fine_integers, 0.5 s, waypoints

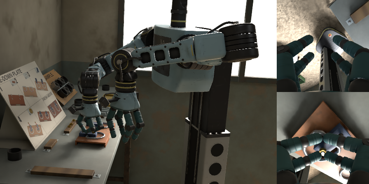R 384 -38 33, 0 0 -100, 39 -92 0, 0, tips 19 -8 108, 19 8 108, -19 10 108, -19 -10 109. L 340 337 170, -1 1 -100, 47 -88 -1, 33, tips 19 25 131, 19 -25 131, -19 -25 131, -19 25 131. Base. Camera 591 1291 546, -28 -93 -24, -96 28 4
38401,-3757,3337,-30778,-6272,72,39,1857,-825,10834,1857,834,10801,-1857,980,10848,-1857,-1009,10901,34050,33702,17033,-30387,-7604,47,3308,1882,2477,13114,1857,-2451,13140,-1857,-2492,13092,-1857,2455,13119,0,0,0

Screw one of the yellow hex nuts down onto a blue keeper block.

36611,-2635,3421,-21609,-22783,-25,1246,1857,-1365,10934,1857,1388,10902,-1857,1405,10876,-1857,-1440,10889,34039,33695,17046,-30383,-7604,42,3330,1882,2435,13114,1857,-2457,13135,-1857,-2556,13081,-1857,2473,13073,7,14,4
